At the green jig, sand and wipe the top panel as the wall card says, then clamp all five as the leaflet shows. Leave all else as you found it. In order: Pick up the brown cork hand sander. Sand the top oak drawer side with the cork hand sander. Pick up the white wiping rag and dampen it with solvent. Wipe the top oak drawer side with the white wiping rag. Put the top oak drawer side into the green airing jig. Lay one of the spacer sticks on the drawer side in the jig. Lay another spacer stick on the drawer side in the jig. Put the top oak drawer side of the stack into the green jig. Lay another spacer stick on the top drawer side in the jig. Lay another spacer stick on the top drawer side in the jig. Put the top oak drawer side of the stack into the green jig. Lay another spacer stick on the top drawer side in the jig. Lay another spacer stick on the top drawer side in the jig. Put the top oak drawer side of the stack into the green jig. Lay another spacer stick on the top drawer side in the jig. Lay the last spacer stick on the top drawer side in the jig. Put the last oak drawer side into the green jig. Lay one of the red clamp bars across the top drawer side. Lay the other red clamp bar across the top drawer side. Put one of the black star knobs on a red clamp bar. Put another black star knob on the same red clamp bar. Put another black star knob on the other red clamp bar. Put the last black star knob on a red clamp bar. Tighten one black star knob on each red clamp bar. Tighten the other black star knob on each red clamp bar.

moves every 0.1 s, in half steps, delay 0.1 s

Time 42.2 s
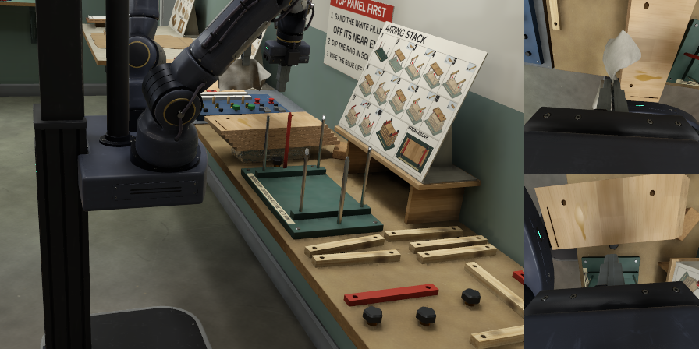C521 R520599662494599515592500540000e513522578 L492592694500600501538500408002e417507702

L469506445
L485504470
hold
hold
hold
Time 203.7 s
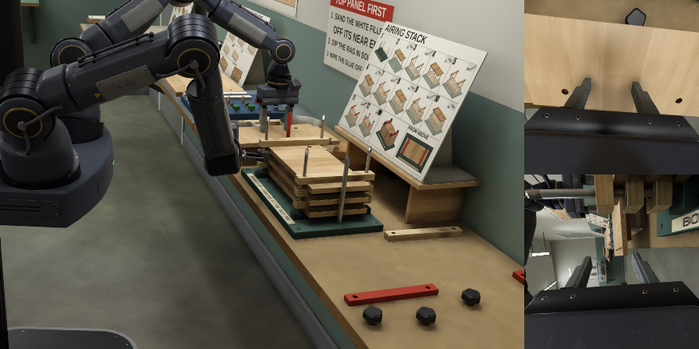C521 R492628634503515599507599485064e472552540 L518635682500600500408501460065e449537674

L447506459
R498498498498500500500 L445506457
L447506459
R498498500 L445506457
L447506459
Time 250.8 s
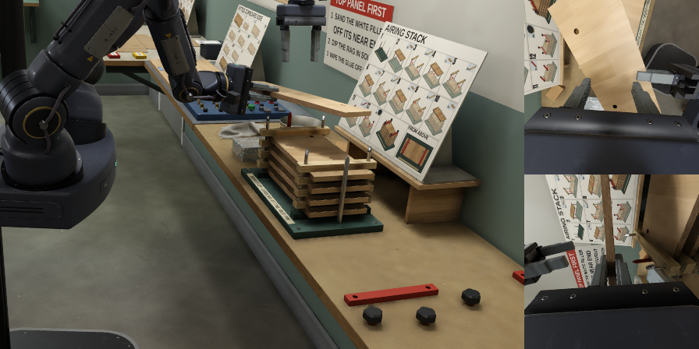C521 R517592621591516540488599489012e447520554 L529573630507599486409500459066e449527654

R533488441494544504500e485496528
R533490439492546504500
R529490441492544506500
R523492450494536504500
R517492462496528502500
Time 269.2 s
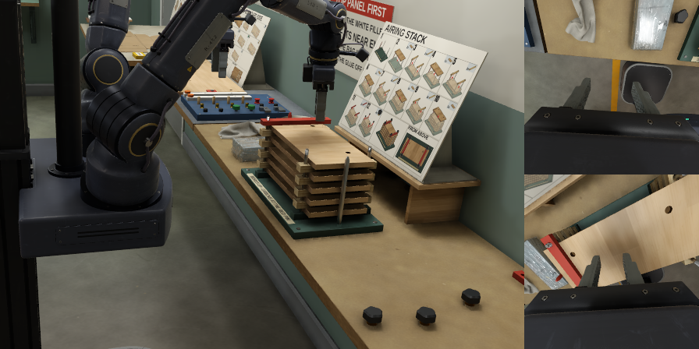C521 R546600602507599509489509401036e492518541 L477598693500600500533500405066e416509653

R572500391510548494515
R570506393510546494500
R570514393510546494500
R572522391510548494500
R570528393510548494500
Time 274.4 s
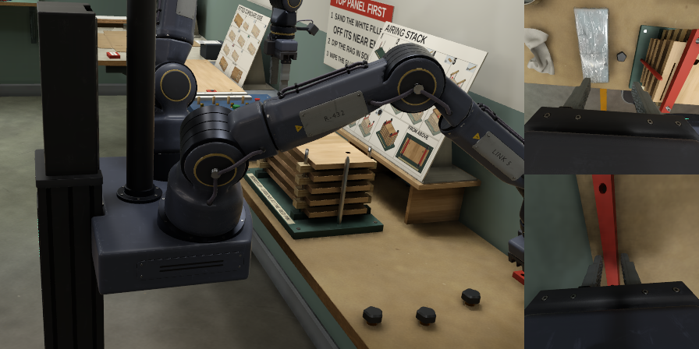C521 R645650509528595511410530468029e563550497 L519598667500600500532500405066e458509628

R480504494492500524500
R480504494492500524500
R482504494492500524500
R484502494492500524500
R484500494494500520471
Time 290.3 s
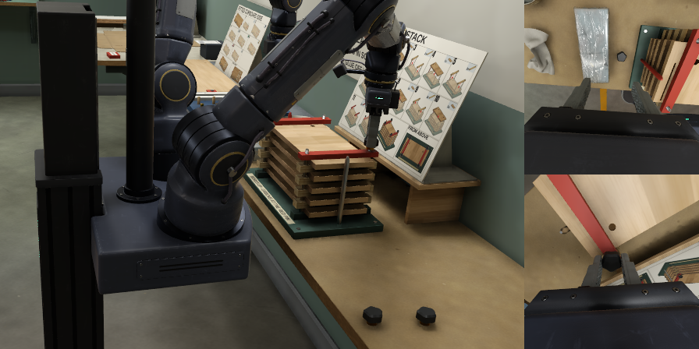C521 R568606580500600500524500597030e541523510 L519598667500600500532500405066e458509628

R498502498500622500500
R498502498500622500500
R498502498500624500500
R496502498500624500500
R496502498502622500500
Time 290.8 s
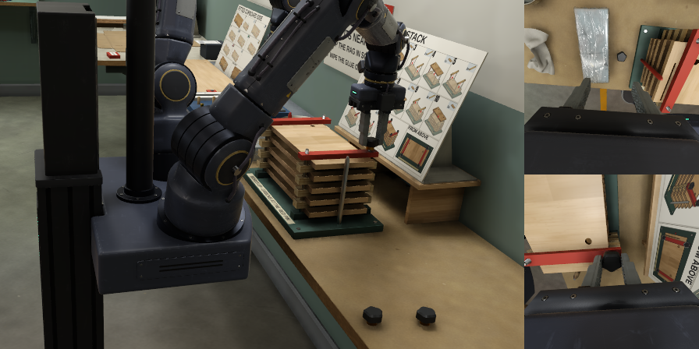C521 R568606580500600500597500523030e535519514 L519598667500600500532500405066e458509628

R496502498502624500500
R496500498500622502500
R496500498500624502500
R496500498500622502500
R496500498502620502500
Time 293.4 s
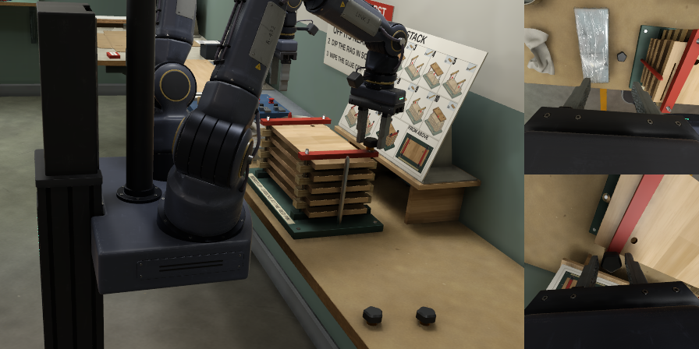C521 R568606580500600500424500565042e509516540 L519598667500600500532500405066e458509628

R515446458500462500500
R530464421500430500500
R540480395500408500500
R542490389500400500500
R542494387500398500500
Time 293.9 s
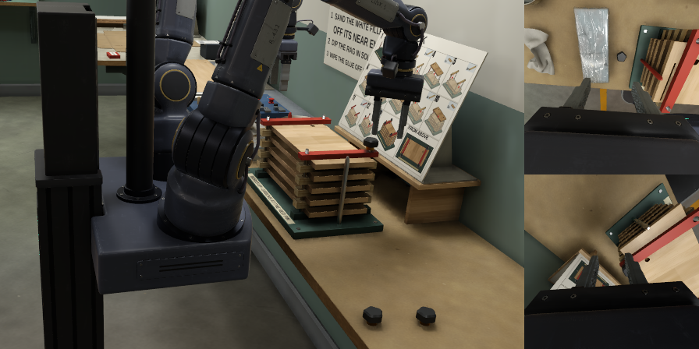C521 R576596561500600500401500511042e513510522 L519598667500600500532500405066e458509628

R540496387500396500500
R532504391500398500500
R528512389500396500510
R520520394500398500500
R514528392500396500500
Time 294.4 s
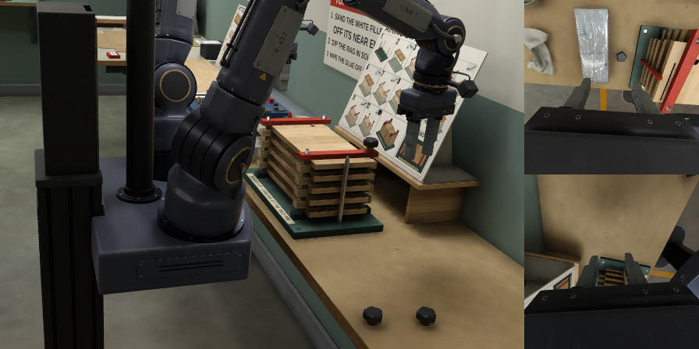C521 R584598532500600501432500426050e519509502 L519598667500600500532500405066e458509628

R504538396500398498500
R498546396500398498500
R492552396498396500500
R490554398498398500500
R490558396500396500500
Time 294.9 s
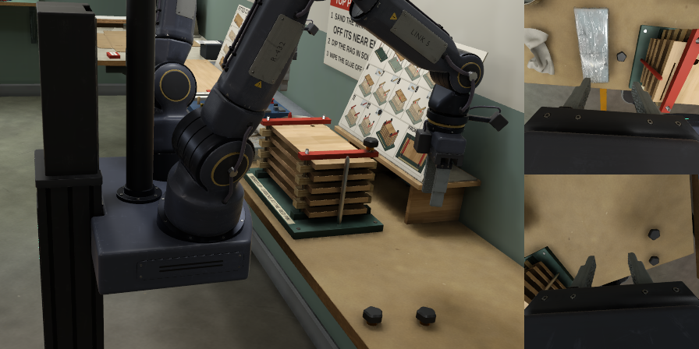C521 R585609508500600500509500400052e520510490 L519598667500600500532500405066e458509628

R490556398500398498500
R490554402500402498500
R488550410500408500500
R491540428500428500500
R493526450500448500500
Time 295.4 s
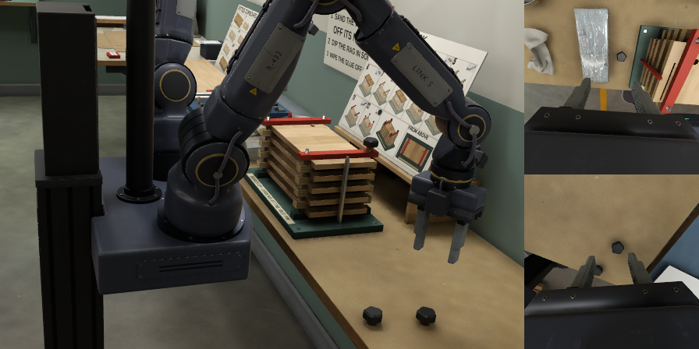C521 R582624482499600501584501446052e524514478 L519598667500600500532500405066e458509628

R496512476500472498500
hold
hold
R498498500
hold
hold
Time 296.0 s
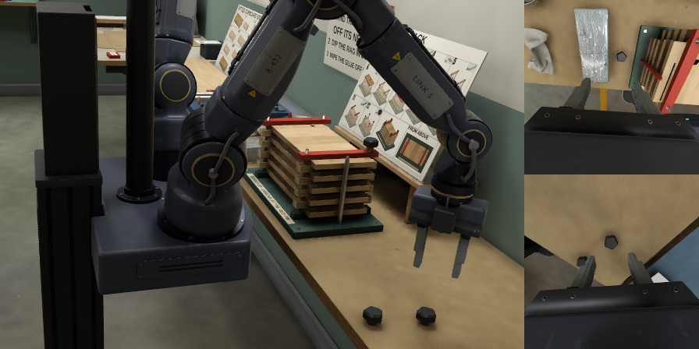C521 R582626479500600501590500456052e524514477 L519598667500600500532500405066e458509628

hold
R498498502
hold
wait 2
R498524500498500500494
R498550500
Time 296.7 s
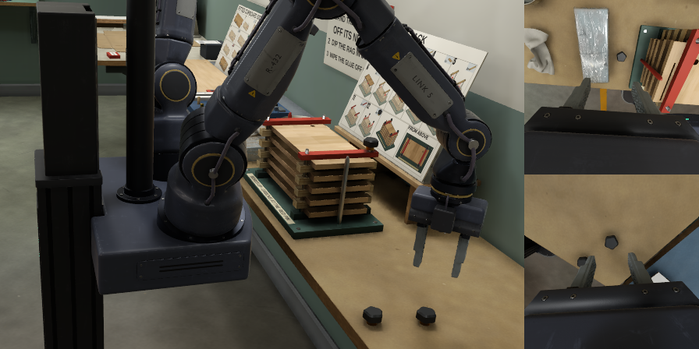C521 R582626479500600501590500456052e524514477 L519598667500600500532500405066e458509628

R496572500
R496576500
R496566500500500500500
R498550500
R498534500
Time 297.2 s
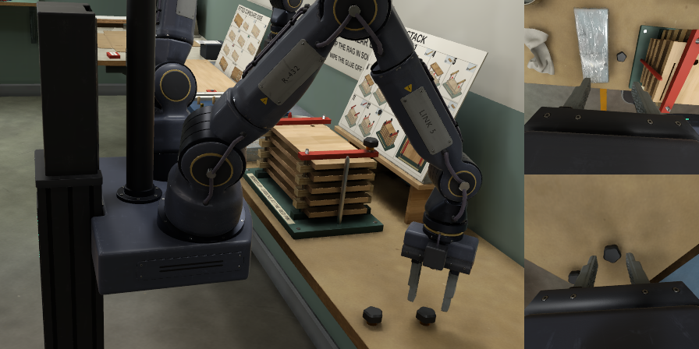C521 R582645479500600500590500456046e537522478 L519598667500600500532500405066e458509628

R498522500
R498514500
R498512500500500500460
R498508500500500500460
R500504498500500500460
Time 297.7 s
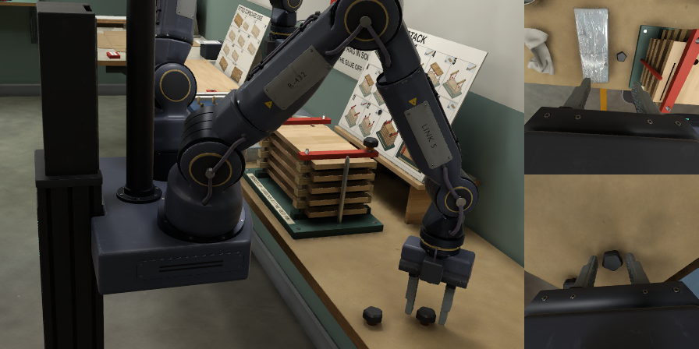C521 R582649479499600500590500456042e540525478 L519598667500600500532500405066e458509628

R498500498500500500460
R498500500500500500470
hold
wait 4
R498472500
R494442506500494500500
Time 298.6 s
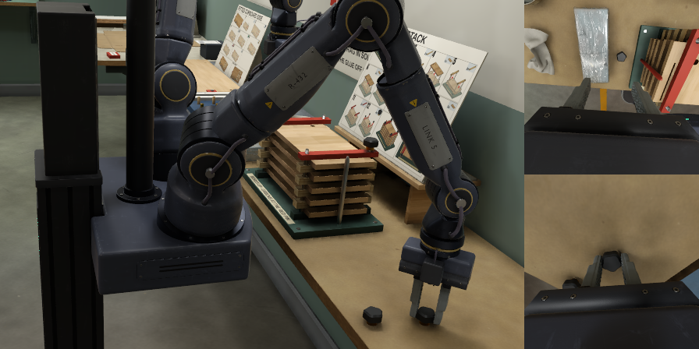C521 R582649479499600500590500456030e540525478 L519598667500600500532500405066e458509628

R479424532500470498500
R461420561500442500500
R446430585500420500500
R438440597500408500500
R434446603500402500500
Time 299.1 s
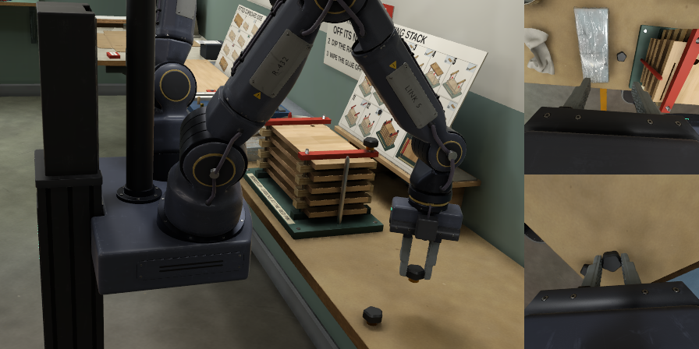C521 R573631493500600500600500500030e522513479 L519598667500600500532500405066e458509628

R434446603500402502500
R434444605500400502500
R436446603502402502500
R436446603502402502500
R436446603502404502500
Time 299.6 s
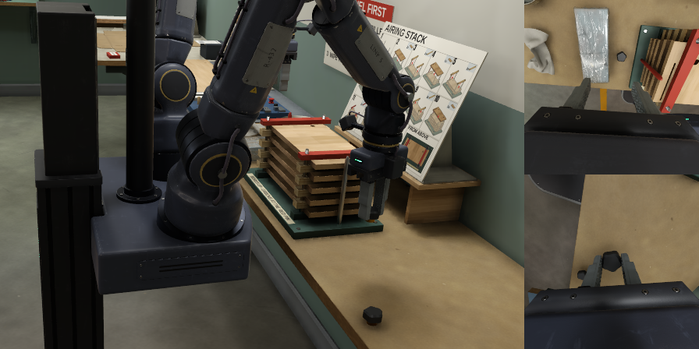C521 R558618517501600499569500573030e512509479 L519598667500600500532500405066e458509628

R434446605502402500500
R436448603502404502500
R438448599500406502500
R440450595500412502500
R450460575502430502500
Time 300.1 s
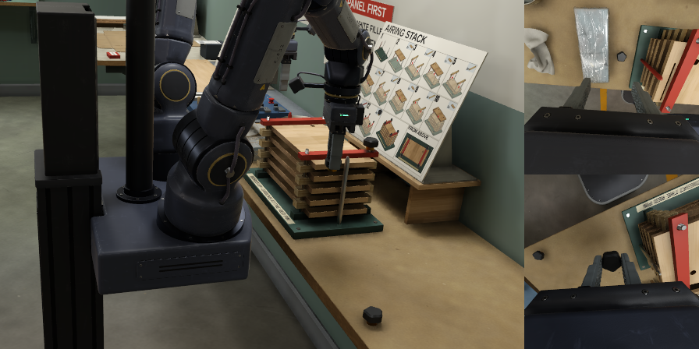C521 R542604544500600499489501599030e512508482 L519598667500600500532500405066e458509628

R467474549502452502500e508498524
R483486526502474500500
hold
R498498498
hold
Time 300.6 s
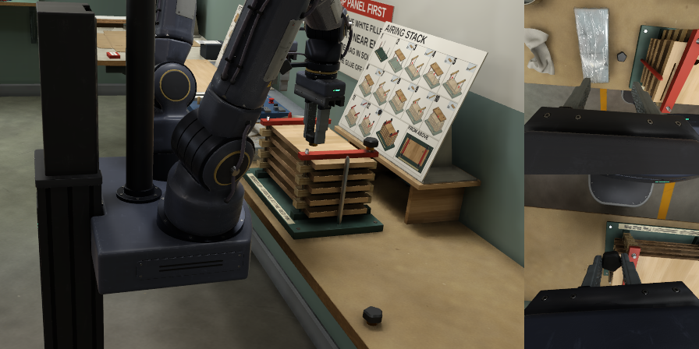C521 R534598556500600500452500587030e514508487 L519598667500600500532500405066e458509628

R498500502500500500500
R495510528
R491518554
R489520558
R491516546
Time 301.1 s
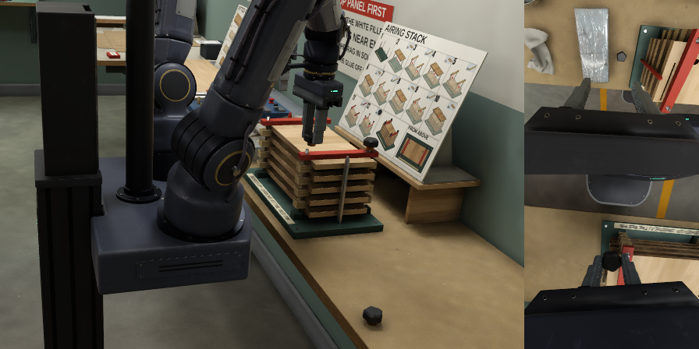C521 R533600561500600500452500587030e518508492 L519598667500600500532500405066e458509628

R494514522
R498516506
R500518498
R500518498
R498512496
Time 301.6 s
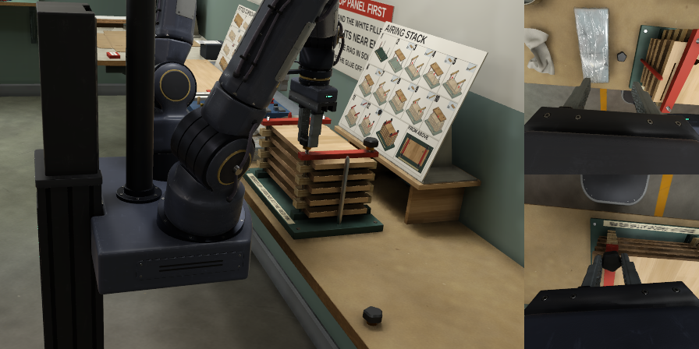C521 R533605568500600500452500588030e522510499 L519598667500600500532500405066e458509628

hold
hold
R498504498500528500500
R498504498500560500500
R498504498500592500500
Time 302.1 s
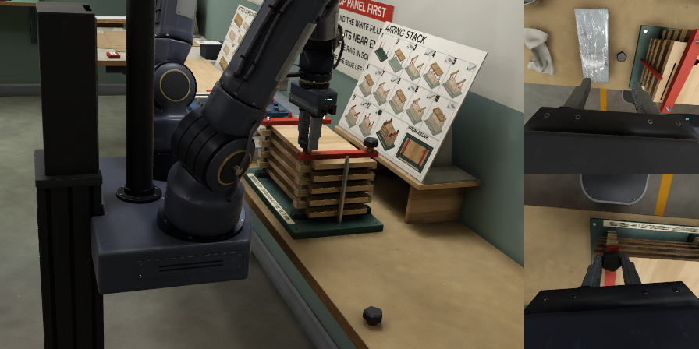C521 R533606568500600500457500590030e522510500 L519598667500600500532500405066e458509628

R498504498500610500500
R498502498500618500500
R498502498500620500500
R498502498500622500500
R498502498500624500500
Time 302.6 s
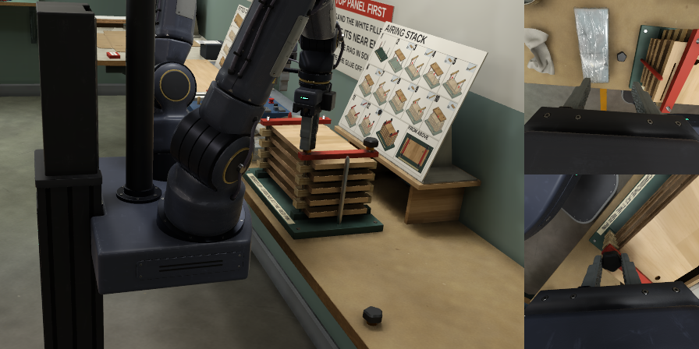C521 R533606568500600500558500581030e516508502 L519598667500600500532500405066e458509628

R498502498500620500500
R498502498500620500500
R498502498500620500500
R498502498500622500500
R498502498500620500500
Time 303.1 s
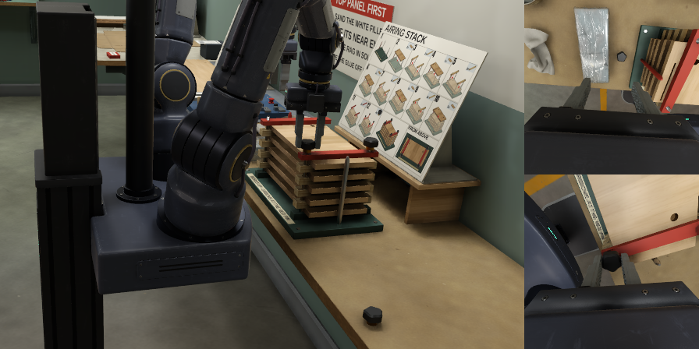C521 R533606568500600500599500487030e511506505 L519598667500600500532500405066e458509628

R498502498500622500500e474494515
R498502498500622500500
R498502498500620500500
R498502498500622500500
R498502498500622500500
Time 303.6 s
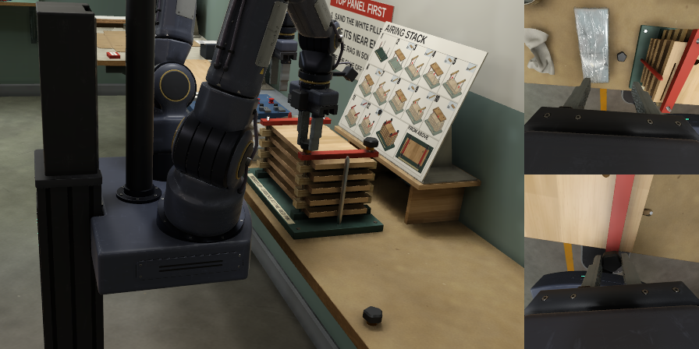C521 R533606568500600500545500411030e506505508 L519598667500600500532500405066e458509628

R498502498500622500500
R498502498500620500500
R498502498500620500500
R498502498500624500500e466498523
R498502498500620500500
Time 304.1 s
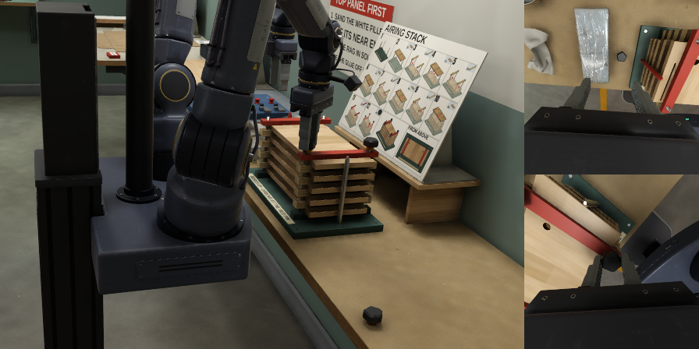C521 R533606568500600500442500419030e500504511 L519598667500600500532500405066e458509628

R498502498500620500500
R498502498500620500500
R498502498500616500500
R498502498500602500500
R498502498500582500512e455508537
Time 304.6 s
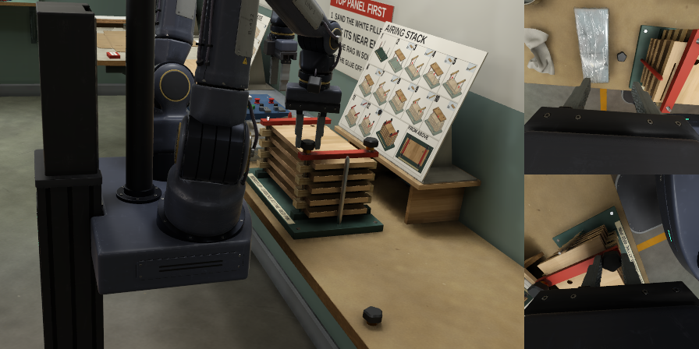C521 R533606568500600500402500521030e489504519 L519598667500600500532500405066e458509628

R498500498500548500500
hold
hold
hold
hold
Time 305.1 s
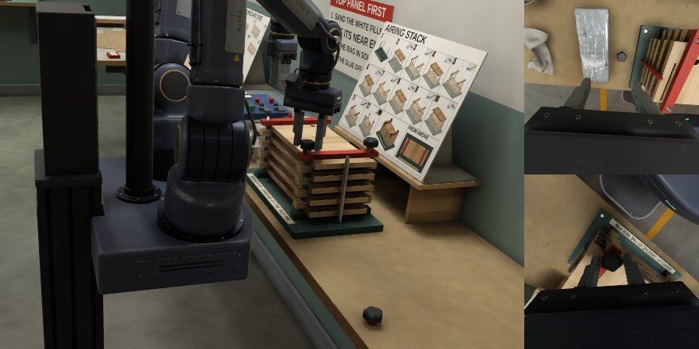C521 R533606568500600500412500548042e485505522 L519598667500600500532500405066e458509628

hold
hold
hold
R498500496
R498500494
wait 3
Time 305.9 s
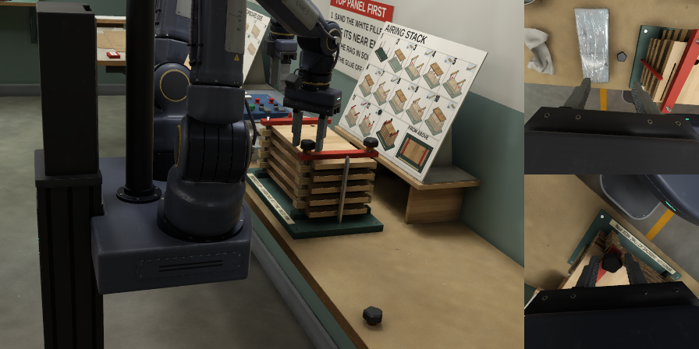C521 R532606567500600500412500548042e485505522 L519598667500600500532500405066e458509628

R500472498e480500500
R506448492500494500500e476496488
R537448473500468500500
R573464447500438500500
R597480430500418500500
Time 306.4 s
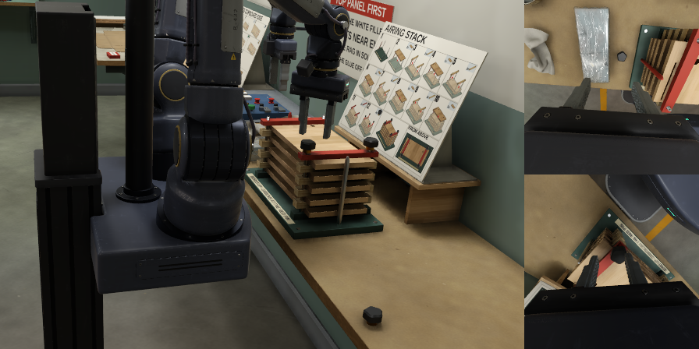C521 R538598564500600500406500533042e484504519 L518598667500600500532500405066e458509628

R602488426500410500500
R606492424500406500500
R602494422500406500500
R594500416500402498500
R582506412500398498510
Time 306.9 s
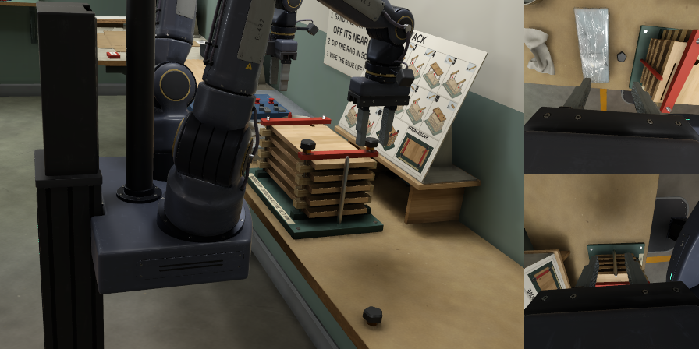C521 R564595545499600500411499454042e502504509 L519598667500600500532500405066e458509628

R558518403500396500500
R534528401500398500500
R506540392500398498500
R482548392500402498500
R466554387500402500500
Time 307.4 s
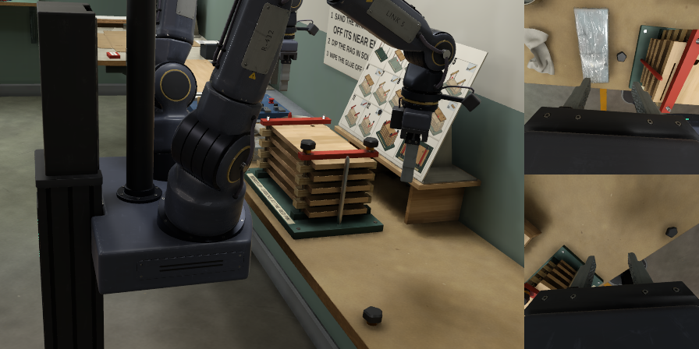C521 R575603519500600500483500402052e511506496 L519598667500600500532500405066e458509628

R460554393500406500500
R456556391500406500500
R456556393500408500500
R458556395498410500500
R460552403498416498500
